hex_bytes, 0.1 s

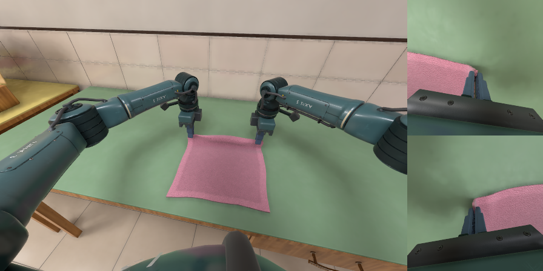R 211 407 451, 1 100 2, -17 2 -99, 3. L -51 407 491, 1 100 2, 19 -2 98, 6. Base. Camera 1273, 0 65 76, 100 0 0

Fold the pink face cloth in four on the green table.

7F38A575682C80B800FFF7FC75D7537D27F5800EEE800800800
